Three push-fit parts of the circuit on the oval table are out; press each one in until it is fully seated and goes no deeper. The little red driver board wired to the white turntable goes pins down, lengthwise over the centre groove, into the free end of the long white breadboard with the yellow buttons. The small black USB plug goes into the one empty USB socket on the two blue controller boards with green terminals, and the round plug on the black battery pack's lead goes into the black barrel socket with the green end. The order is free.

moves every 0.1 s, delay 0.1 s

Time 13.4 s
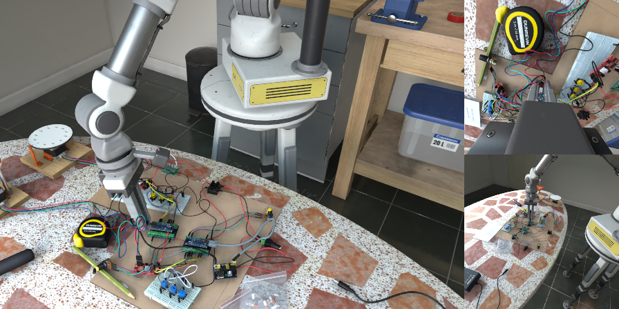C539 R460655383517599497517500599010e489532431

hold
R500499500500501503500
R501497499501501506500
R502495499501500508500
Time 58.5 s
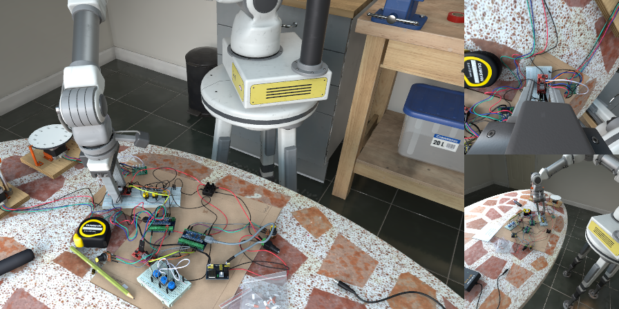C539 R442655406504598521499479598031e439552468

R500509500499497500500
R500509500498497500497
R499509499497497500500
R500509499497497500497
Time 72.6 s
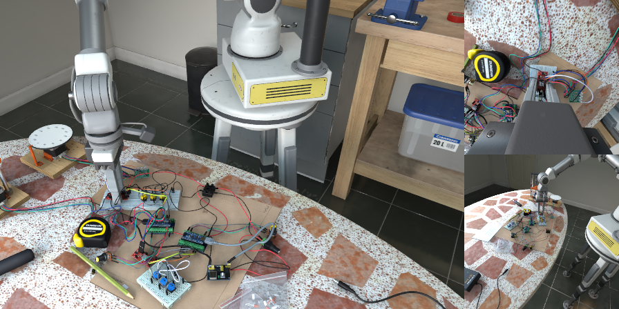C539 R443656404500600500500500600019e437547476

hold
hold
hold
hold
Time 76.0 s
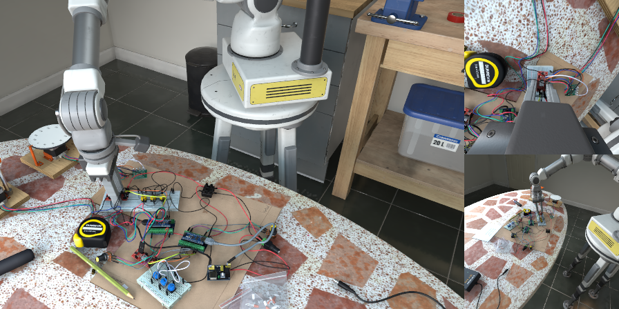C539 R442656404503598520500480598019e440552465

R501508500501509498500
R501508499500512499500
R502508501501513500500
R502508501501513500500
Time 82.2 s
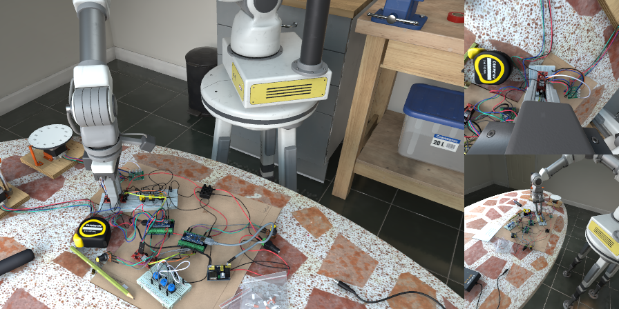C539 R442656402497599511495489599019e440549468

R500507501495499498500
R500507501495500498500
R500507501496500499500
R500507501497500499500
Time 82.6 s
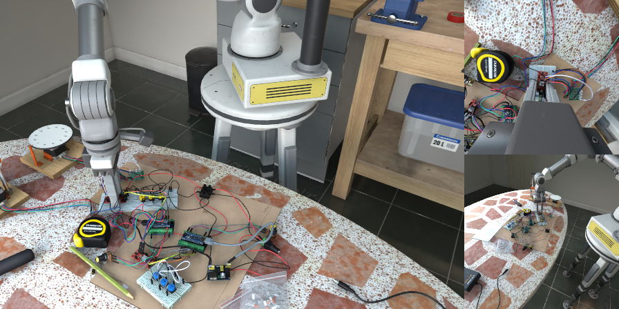C539 R442656402499600505494495600019e438549472

hold
hold
R500507503499502500500
R501507505499505500500
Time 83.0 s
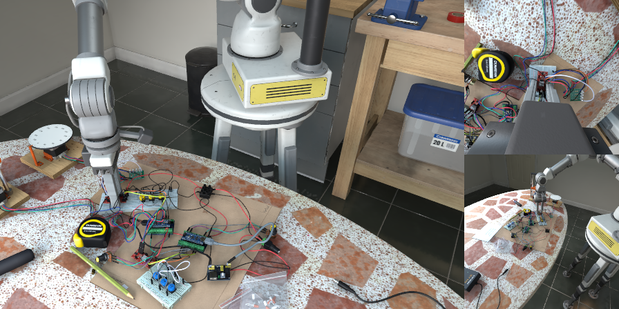C539 R442656402500600502495498600019e438548474

R501507507500507500500
R502507508501507500500
R502507508500506500500
R502507507500506500500
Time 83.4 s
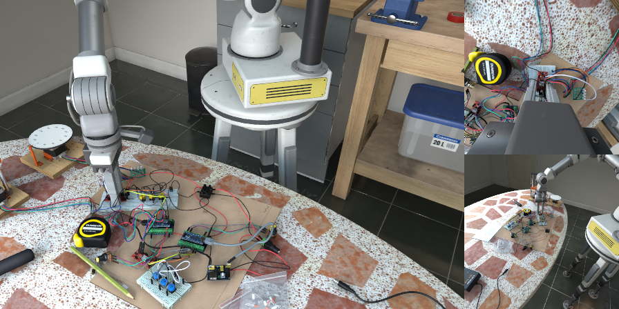C539 R442656404500600502503498600019e438547475

R501507506500504500500
hold
hold
hold
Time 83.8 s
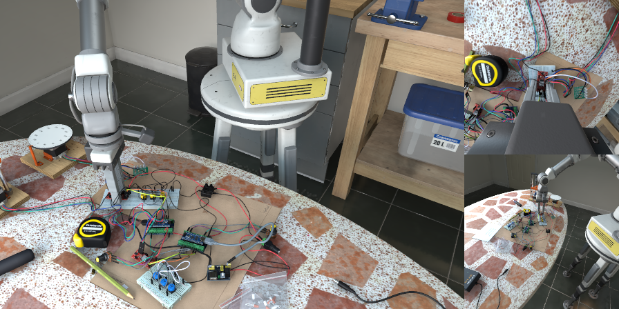C539 R442656404500600501508499600019e438546475

hold
R500507503503500500500
R500507502505500501500
R500507501507500501500e502508487
R500507501507500501500e502509486
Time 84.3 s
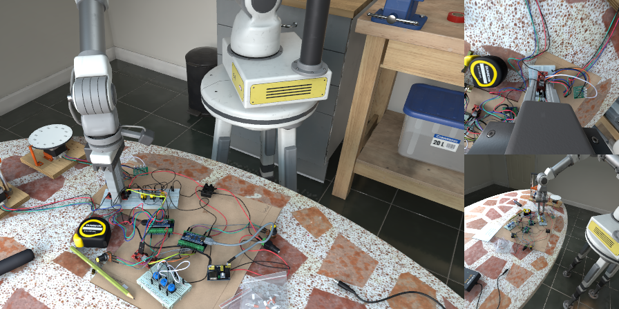C539 R442656405499600505508495600019e439547472

R500507501507500501500e503509485
R500507501507500501500
R500507500507500501500
R500507500507499501500
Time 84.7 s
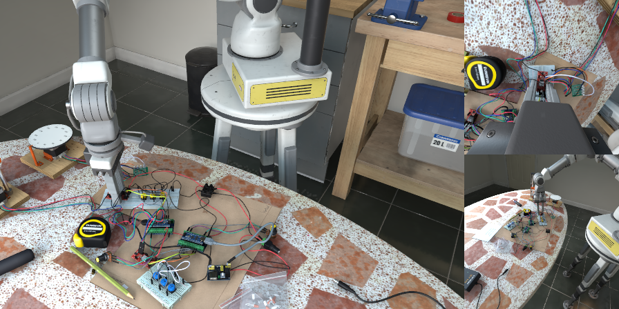C539 R442656404498599514508486599019e440549467

R500507500505497501500
R499508500502494500500
R499509500501492500500
R499509500501492500500
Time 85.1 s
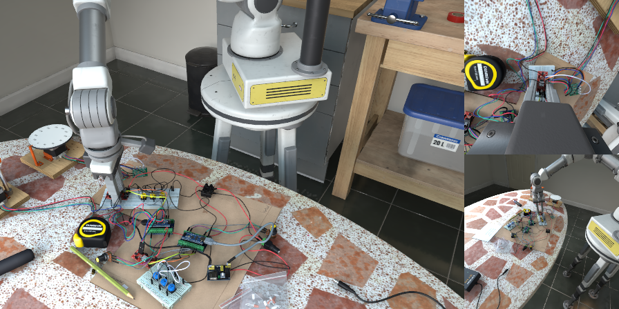C539 R442656404496598518504482598019e441549465

R499509501501494500500
hold
hold
R500509501499499499500
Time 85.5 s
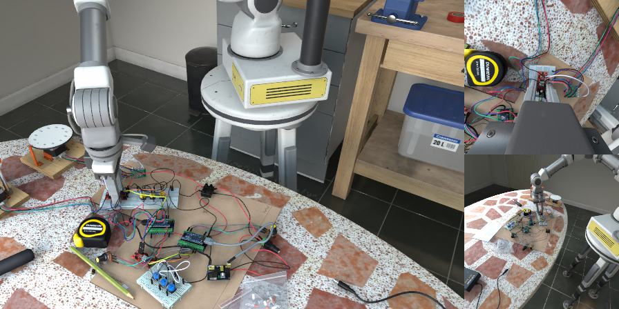C539 R442656404495598518498482598019e441549465

R500509501496499499500
R500509501494499498500
R500508501494499498500
R500508501494500498500
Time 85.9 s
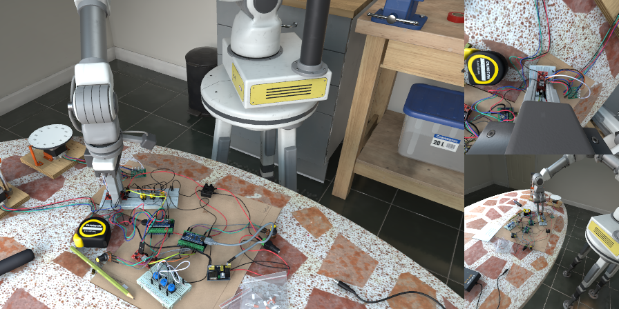C539 R442656404496599512497488599019e440548469

R500508500494500499500e493504513
R500508500494500498500
R500508501495500498500
R499510501497500499500
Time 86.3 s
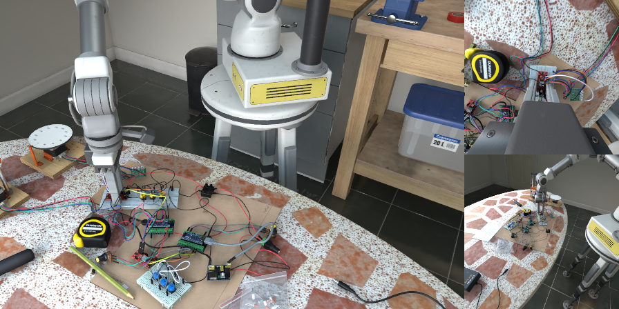C539 R442656404500600502497498600019e437548475

R499512501
R499513501
R499515501
R499515501
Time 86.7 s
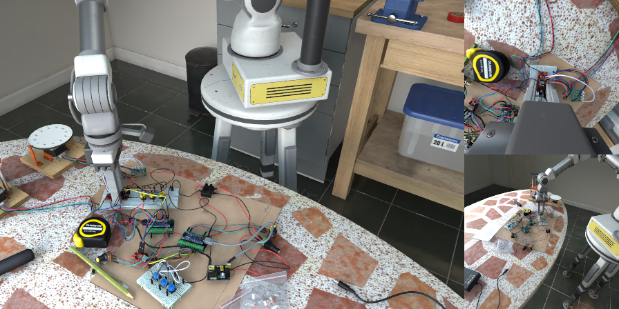C539 R442656404500600501497499600019e437548476

R499516501
R499517501
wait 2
R499512501
R500508500
R500505500
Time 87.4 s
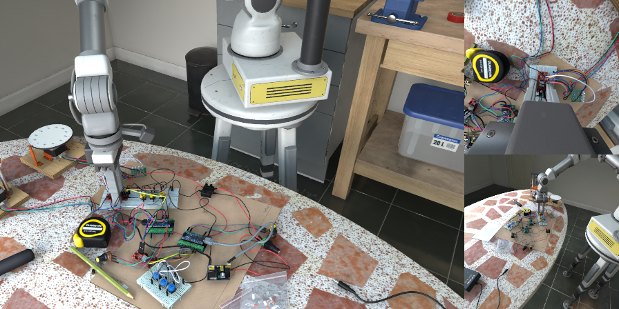C539 R442657404500600501497499600019e437548476

R500501500
R500499500
R500498500
hold
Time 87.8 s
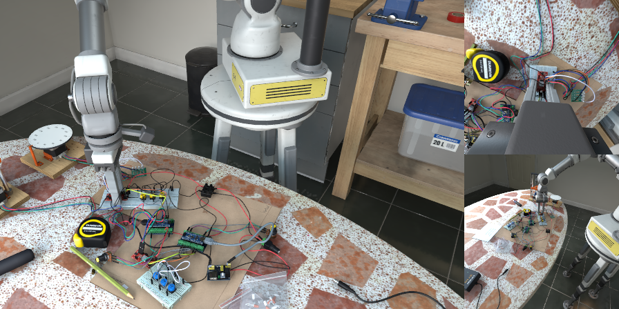C539 R442657404500600501497499600019e437547476

hold
hold
R502500502500504500500
R505500504500508500500
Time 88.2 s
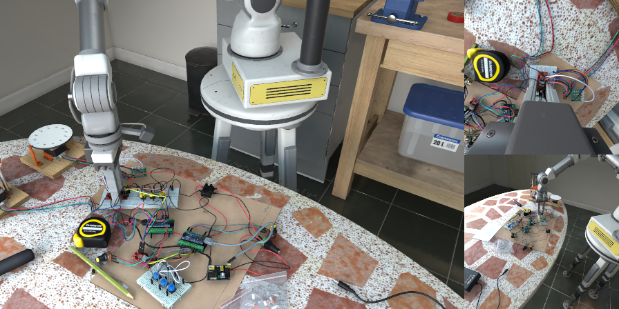C539 R442656404500600501499499600019e438547476

R507500505500510500500
R506500505500510500500e500498503
R506500505500510500500e500498503
R506501505500510500500
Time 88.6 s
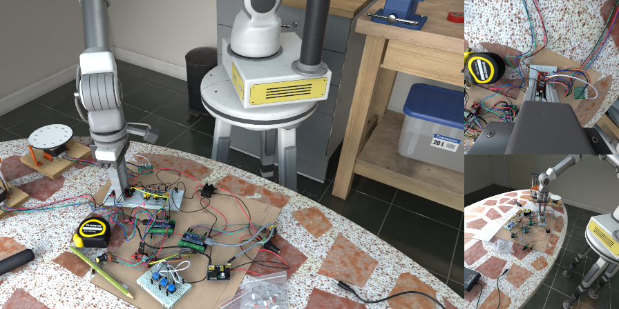C539 R444656406500600501512499599019e438545476

R507501505500510500500
R506503505500510499500
R504502503500507500500
hold
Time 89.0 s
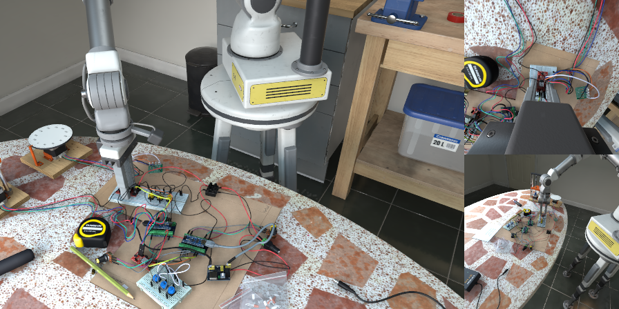C539 R447657408500600501526499597019e439543476

hold
hold
R499501500500500500510
R499501500500500500504
hold
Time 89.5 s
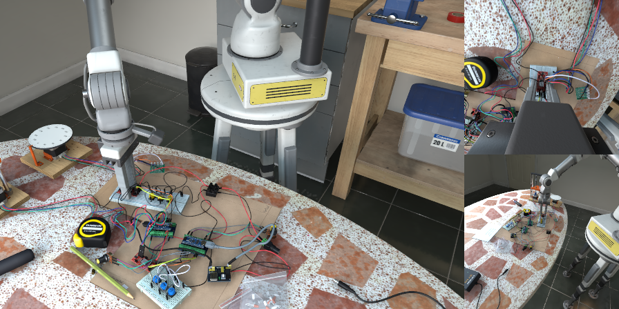C539 R447657408500600501526499597029e439543476

hold
R500500500
R500498500
R500498500500500500477
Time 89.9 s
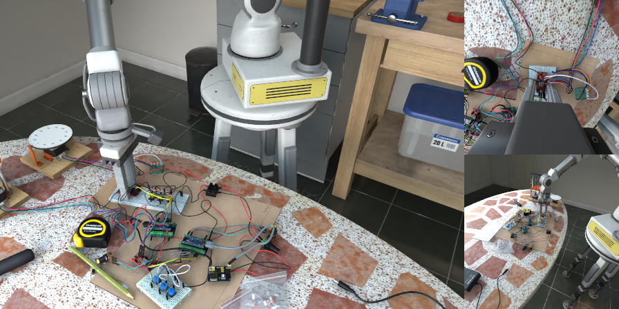C539 R447657408500600501526499597023e439543476

hold
hold
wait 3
R500501500500500500506
R500503500
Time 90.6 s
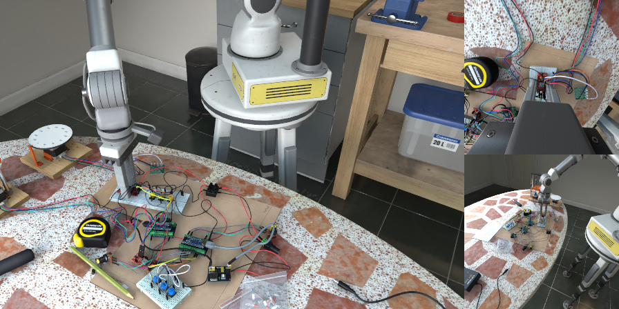C539 R447656408500600501526499597019e439543477

hold
R500502500500500500510
R500501500501500500504
R501499500500500500497
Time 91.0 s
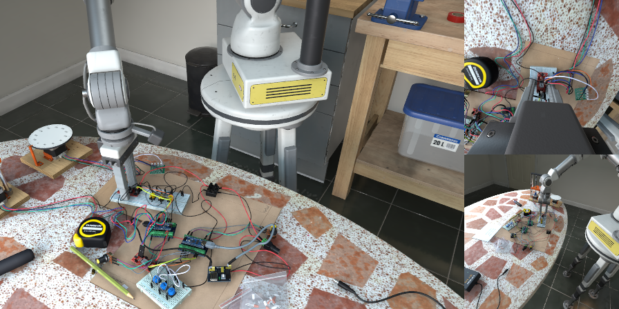C539 R447657408500600500526500597029e439543476

R501495500
R500491501500500500500
R500491500
R500493500
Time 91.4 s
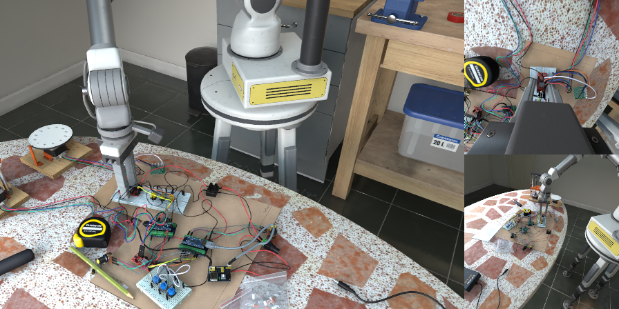C539 R447654408500600501526499597026e439541477

R499496499
R498499498500500500497
R498500497
R499500498500500500497
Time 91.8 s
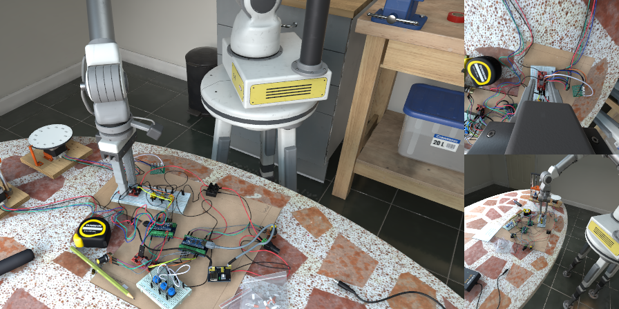C539 R447653407500600501526499597023e440541477

R500500499500500500497
R500500500500500500497
R500500500500500500497
R500500500500500500497
